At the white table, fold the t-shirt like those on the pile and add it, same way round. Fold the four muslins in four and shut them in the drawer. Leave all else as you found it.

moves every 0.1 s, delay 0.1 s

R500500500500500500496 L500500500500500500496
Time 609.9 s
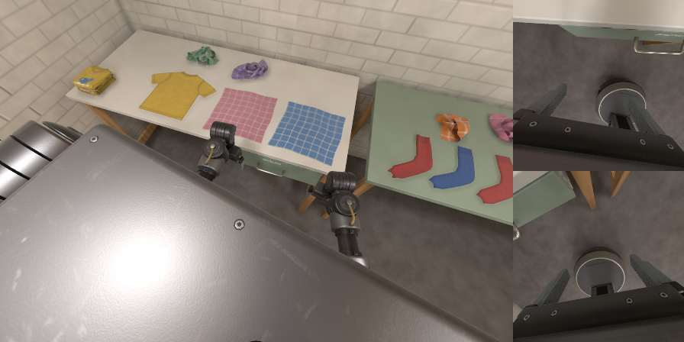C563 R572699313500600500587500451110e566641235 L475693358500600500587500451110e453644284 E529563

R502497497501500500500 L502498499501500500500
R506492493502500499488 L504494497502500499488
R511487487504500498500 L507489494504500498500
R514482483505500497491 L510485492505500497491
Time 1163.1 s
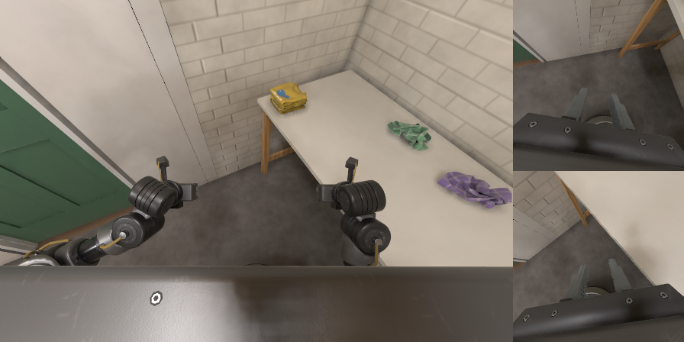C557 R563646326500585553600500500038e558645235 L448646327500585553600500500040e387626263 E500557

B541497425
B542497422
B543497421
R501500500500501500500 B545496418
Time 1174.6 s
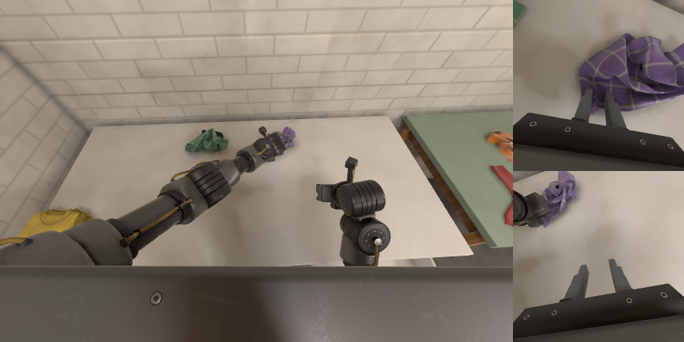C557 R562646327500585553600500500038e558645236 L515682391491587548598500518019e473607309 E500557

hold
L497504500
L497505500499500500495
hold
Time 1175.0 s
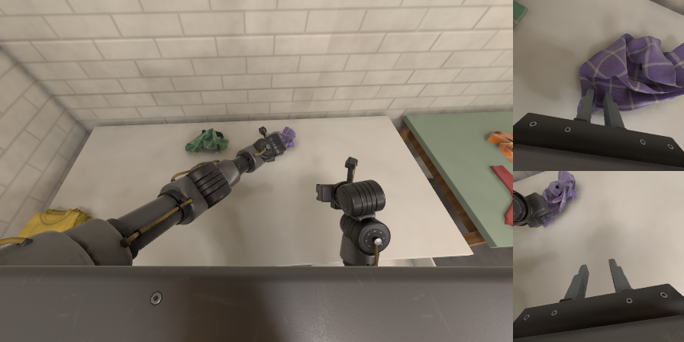C557 R562646327500585553600500500038e558645236 L515682391492587548598499518014e473607309 E500557

hold
L497504499
L497504499499500501496
L497505500
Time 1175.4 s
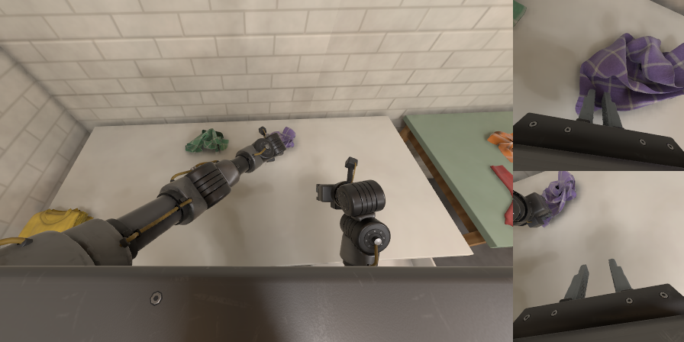C557 R562646327500585553600500500038e558645236 L515682391492587548598499518011e473608308 E500557

hold
hold
L497504500500499501497
L497504500499499501497
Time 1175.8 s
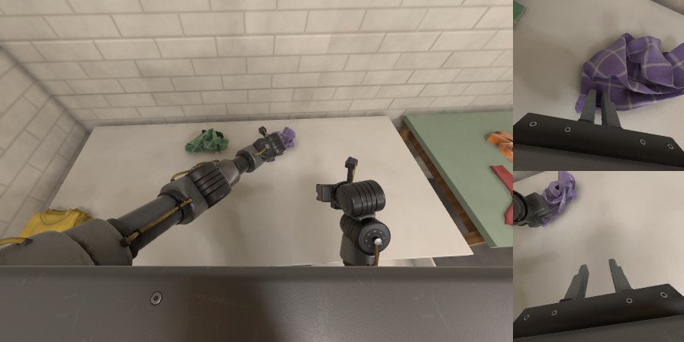C557 R562646327500585553600500500038e558645236 L515682391492587548598499518008e473607309 E500557

hold
L498505499
L498505499500500501497
hold
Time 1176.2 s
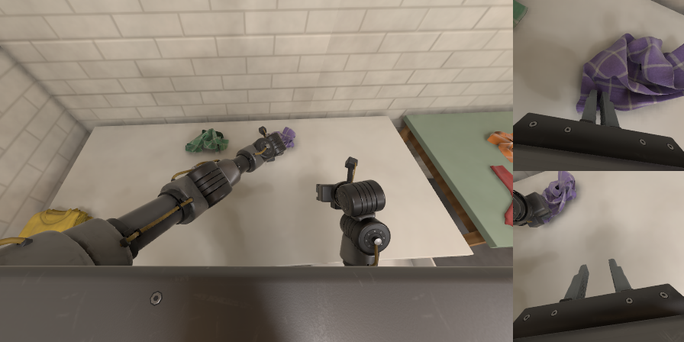C557 R562646327500585553600500500038e558645236 L515682391491587548598500519003e474607309 E500557

L498505499499500500504
L498505499499500500500
L498505499499500500495
hold
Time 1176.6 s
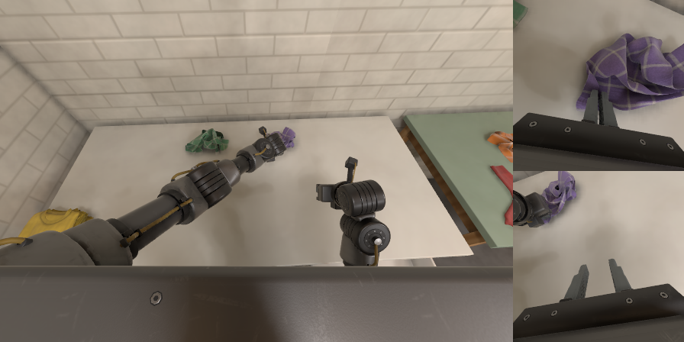C557 R562646327500585553600500500038e558645236 L515682391491587548598500518005e473607309 E500557

hold
hold
hold
hold
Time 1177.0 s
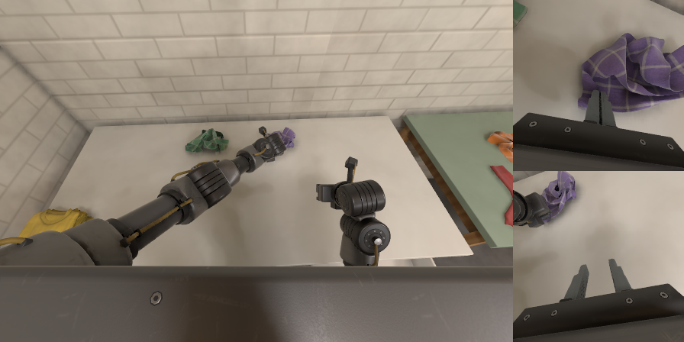C557 R562646327500585553600500500038e558645236 L515682391491587548598500518001e473607309 E500557

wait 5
L499499499500500500500
L497496498501501501500
L497491498
L497486496502502501500
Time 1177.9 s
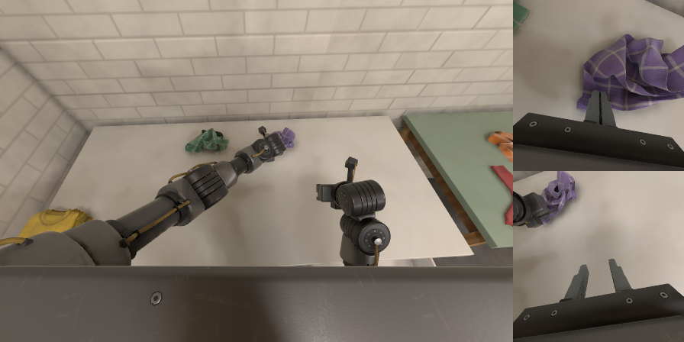C557 R562646326500585553600500500038e558645235 L514680390491587549598500517001e469610307 E500557

L497481496503502501500
L496481495503503501500
L496481495503503500500
L495481496504503500500
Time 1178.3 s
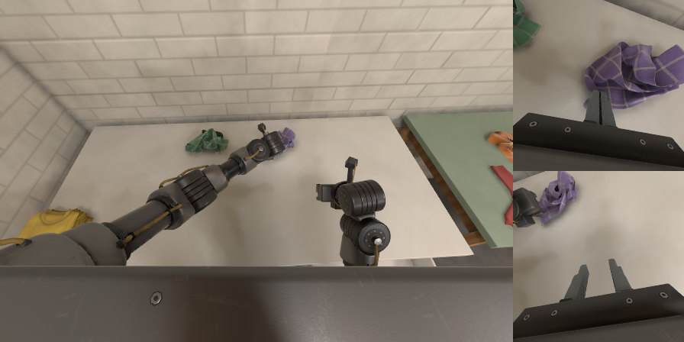C557 R562646326500585553600500500038e558645235 L513672388492584553599500514001e461615306 E500557

L495480496504503500500
L495480496504503501500
L494480497504502501500
L493481497504502500500
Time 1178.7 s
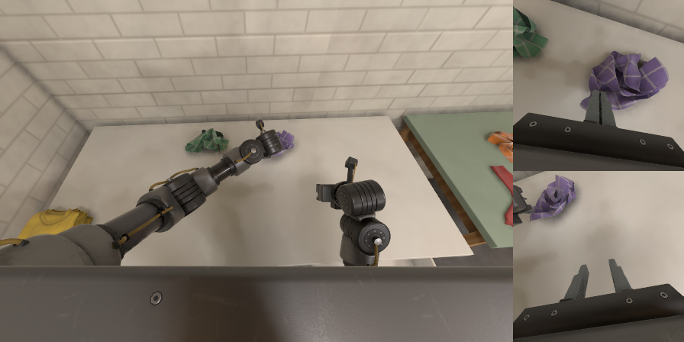C557 R562646326500585553600500500038e558645235 L511665387494581558600500510001e455617306 E500557

L493481497504503500500
L493481496503503501500
L493481496503503501500
L493482496504503500500
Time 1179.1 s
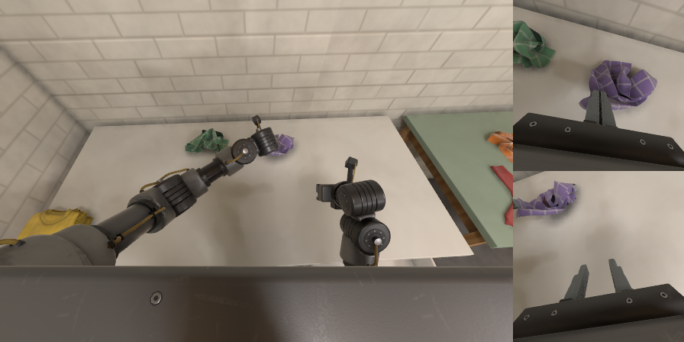C557 R562646326500585553600500500038e558645235 L508657385496578562600501506001e448619306 E500557

L492483496504503500500
L491483496503503499500
L491483496503502499500
L490482496504502499500
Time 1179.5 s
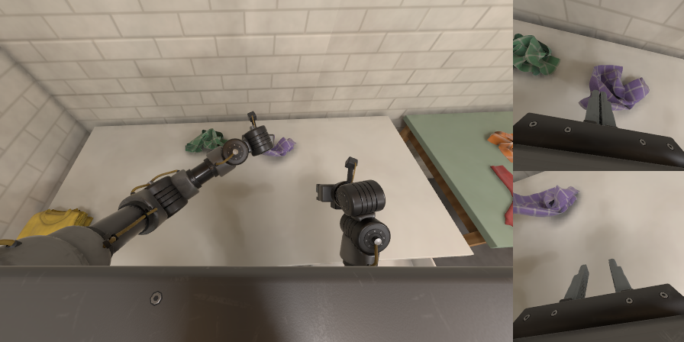C557 R562646326500585553600500500038e558645235 L505650383500575566600499501001e442620305 E500557

L490482496504503500500
L490483496503503500500
L489483496503503499500
L489484495503503499500
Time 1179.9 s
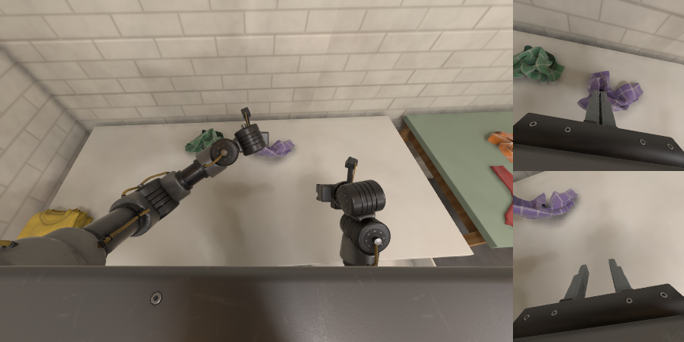C557 R562646326500585553600500500038e558645235 L501642381503572570600499497001e436621304 E500557

L489485495503502500500
L490486496503502500500
L491489497503502499500
L494492498
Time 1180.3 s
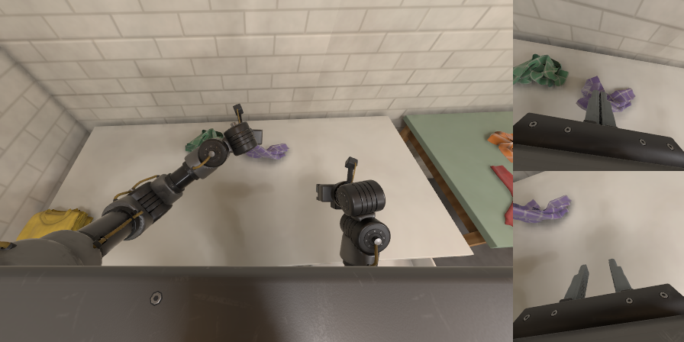C557 R562646326500585553600500500038e558645235 L496636380506568573600498494001e431622302 E500557

L496496499501501500500
hold
L500500500
hold
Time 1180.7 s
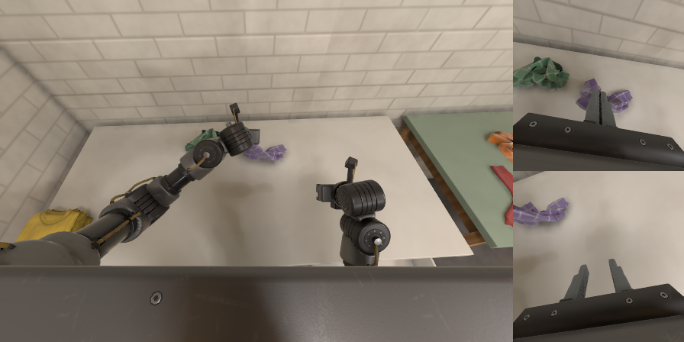C557 R562646326500585553600500500038e558645235 L495635379507567574600498493001e429623301 E500557

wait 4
L501496499501500500500
L501491498502501500500
L502485498504502499500
L502482497505503499500
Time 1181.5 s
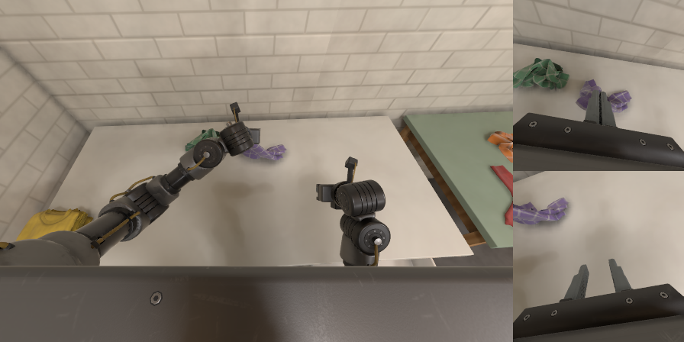C557 R562646326500585553600500500038e558645235 L495633379507566574600498492001e428622301 E500557

L502479497505503499500
L503477497505503499500
L503476497506503499500
L503477497506504499500
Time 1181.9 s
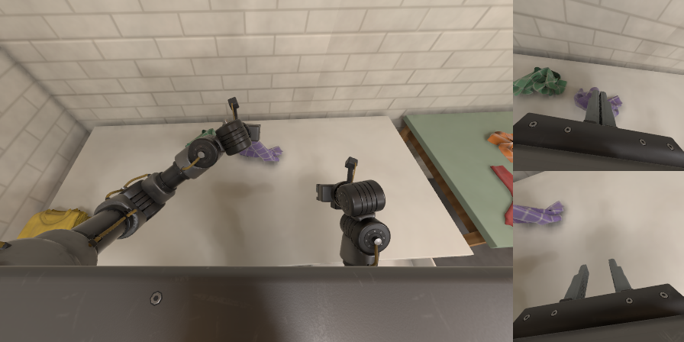C557 R562646326500585553600500500038e558645235 L496623378512560579599497487001e425620304 E500557

L502477497506504499500
L502477497506503499500
L502476497506503499500
L503476497506503499500
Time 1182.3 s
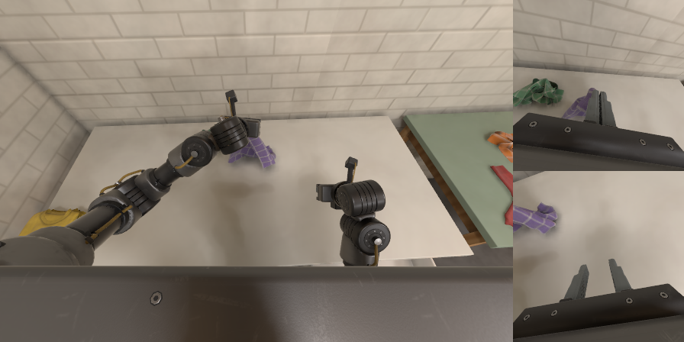C557 R562646326500585553600500500038e558645235 L497613376517552584598497482001e422617306 E500557

L503476497506503498500
L502476498506503498500
L502477498505503499500
L502476498505503499500
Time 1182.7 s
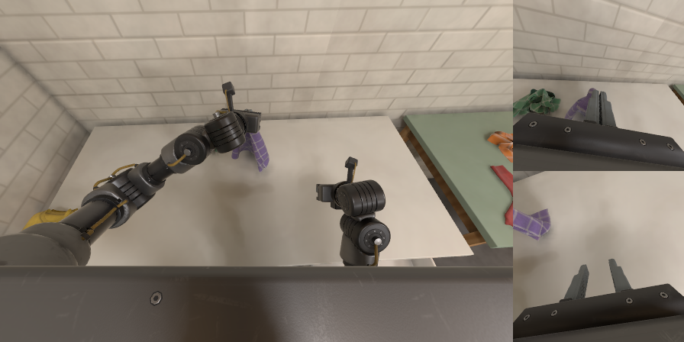C557 R562646326500585553600500500038e558645235 L498603375521545587597497478001e420614308 E500557

L503476497506503498500
L503476498506503498500
L502476498506502498500
L502477498505502498500
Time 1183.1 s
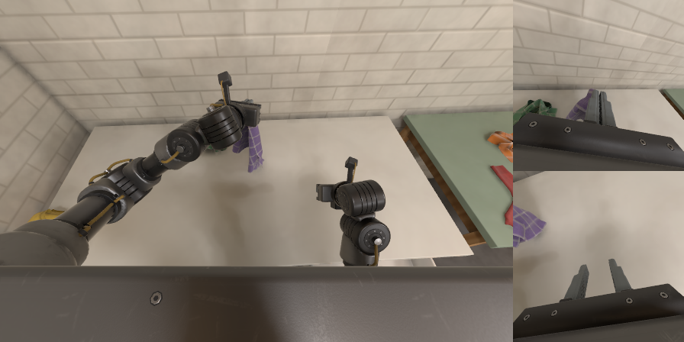C557 R562646326500585553600500500038e558645235 L499595374525538589597496474001e419611310 E500557

L502476498506503499500
L503477497505503499500
L502476498506502499500
L502480498505502498500
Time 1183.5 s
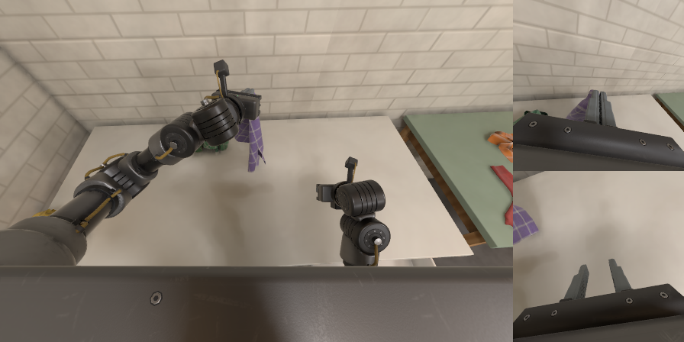C557 R562646326500585553600500500038e558645235 L500585373529531591595497470001e419608312 E500557

L500483500504502499500
L500488500503502499500
hold
L500496500
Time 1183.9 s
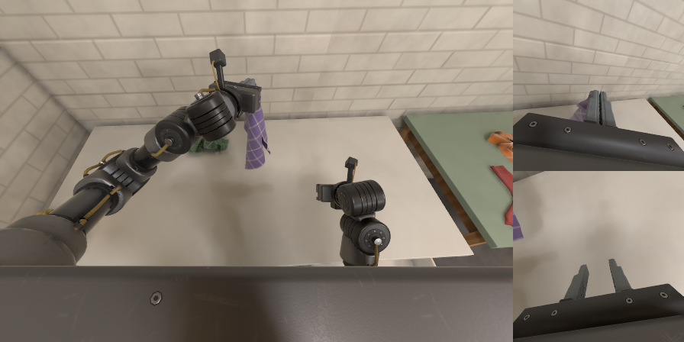C557 R562646326500585553600500500038e558645235 L501578373532525591595497468001e418606314 E500557

hold
hold
hold
hold
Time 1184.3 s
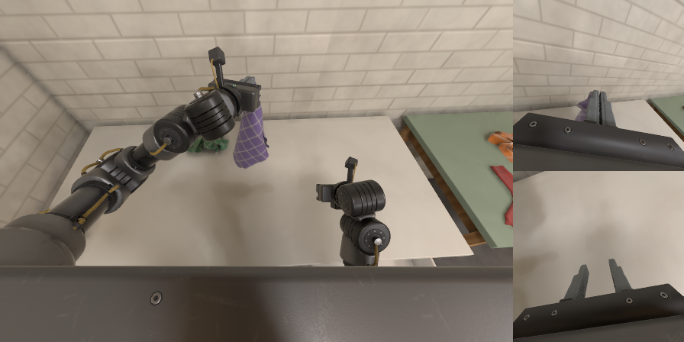C557 R562646326500585553600500500038e558645235 L501577373532524592594497467001e418605314 E500557

hold
hold
hold
hold
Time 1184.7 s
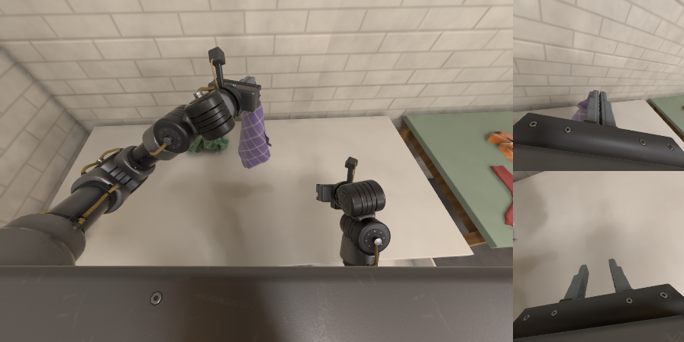C557 R562646326500585553600500500038e558645235 L501577373532524592594497467001e418605314 E500557

hold
hold
hold
hold
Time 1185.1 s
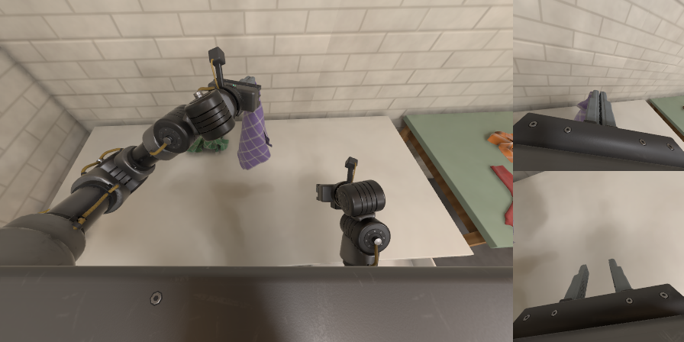C557 R562646326500585553600500500038e558645235 L501577373532524592595497467001e418605314 E500557

hold
hold
hold
hold
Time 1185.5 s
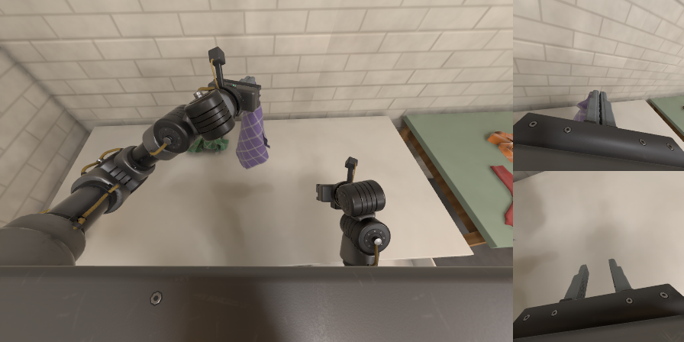C557 R562646326500585553600500500038e558645235 L501577373532524592595497467001e418605314 E500557

hold
hold
hold
hold
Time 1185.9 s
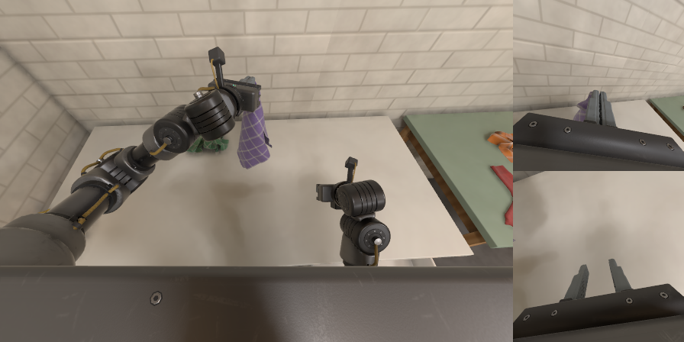C557 R562646326500585553600500500038e558645235 L501577373532524592594497467001e418605314 E500557

hold
hold
hold
hold
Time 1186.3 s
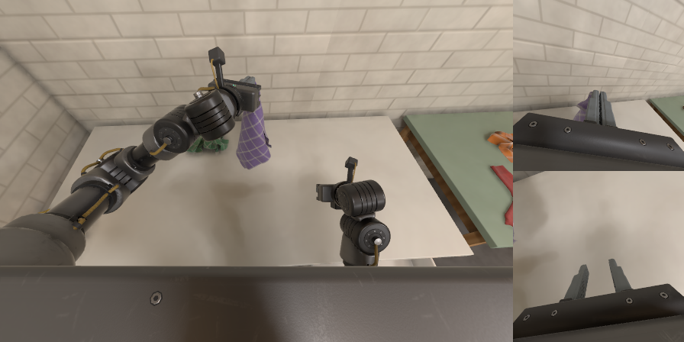C557 R562646326500585553600500500038e558645235 L501577373532524592594497467001e418605314 E500557

hold
hold
hold
hold
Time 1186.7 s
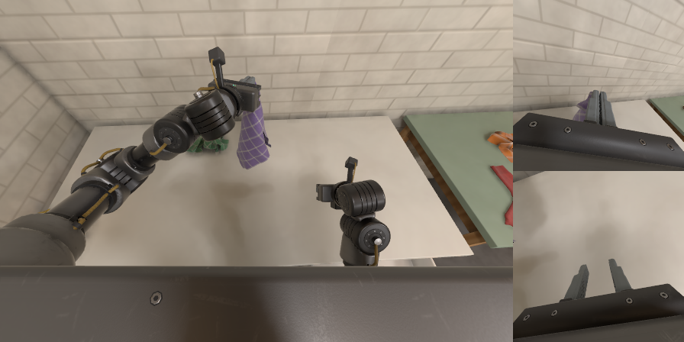C557 R562646326500585553600500500038e558645235 L501577373532524592594497467001e418605314 E500557

hold
hold
hold
hold
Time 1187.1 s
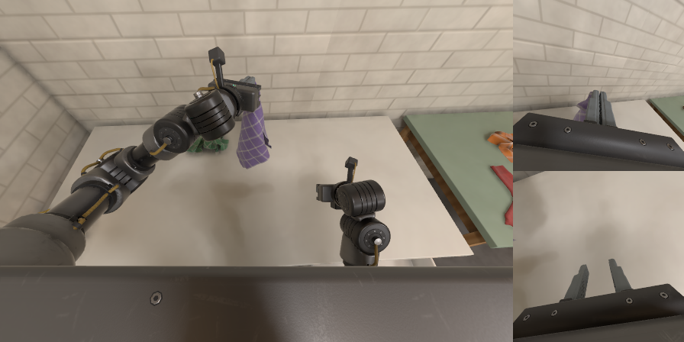C557 R562646326500585553600500500038e558645235 L501577373532524592594497467001e418605314 E500557

hold
hold
hold
hold
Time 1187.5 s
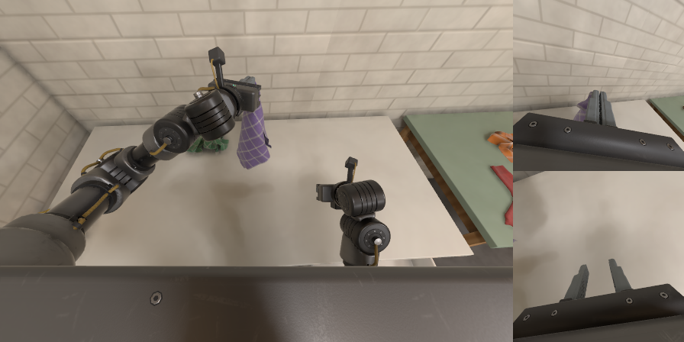C557 R562646326500585553600500500038e558645235 L501577373532524592594497467001e418605314 E500557

hold
hold
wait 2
R500499501
R497496507503499500500
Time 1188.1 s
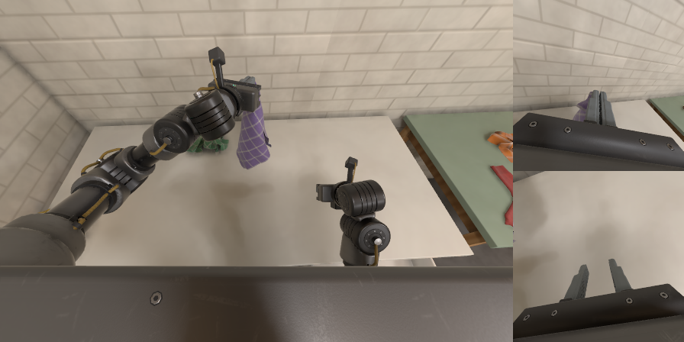C557 R562646326500585553600500500038e558645235 L501577373532524592594497467001e418605314 E500557

R492491519507497500500e512502509
R485483532513495500500e523502517
R477474544518492501500e532502525
R467468551521488502500e539499532
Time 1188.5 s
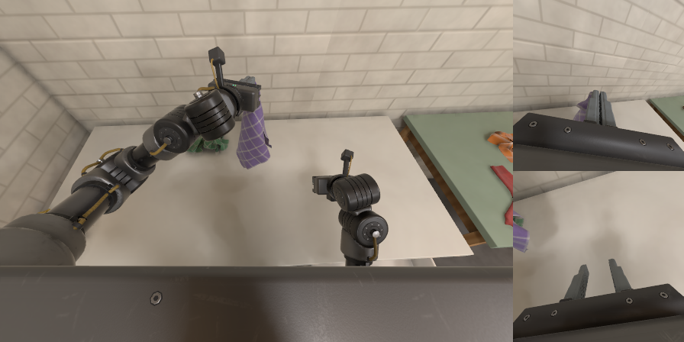C557 R556639339496575566600499507038e566646242 L501577373532524592594497467001e418605314 E500557

R458464551523485503500e546496537 Le503502500
R451465546524483504500e552491540 L500500500
R448470537523481505500e556485542
R449479526519478505500e559478542
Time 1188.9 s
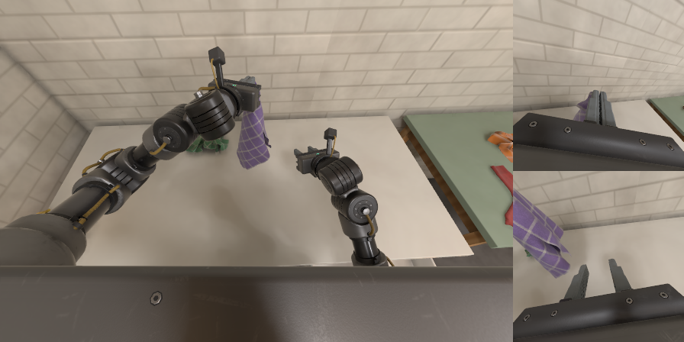C557 R541627356479553582597498526038e581644255 L501577373532524592595497467001e418606314 E500557

R455491516515477505500e561471540
R467503508510478505500e561466535
R480513502506480504500e558462530
R493518498502483502500e553461525
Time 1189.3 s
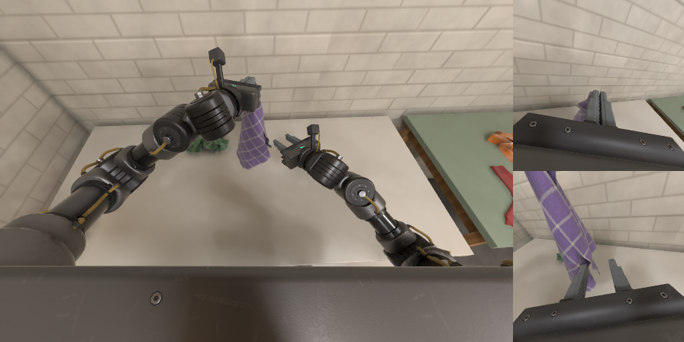C557 R524624363451535580585497553038e604634271 L501577373532524592594497467001e418605314 E500557

R503521496499485501500e545463519
R510520496498489501500e536468513
R512516497497492501500e527474508
R510511497498495500500e518482505
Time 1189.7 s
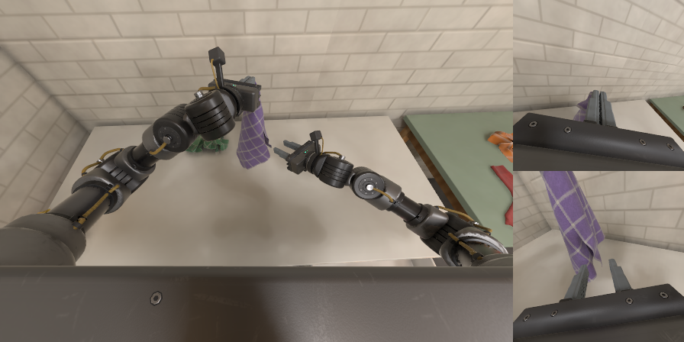C557 R526633361436535569573499568038e625617280 L501577373532524592594497467001e418605314 E500557

R505506498499497500500e509490503
Re503496501
R500500500
hold
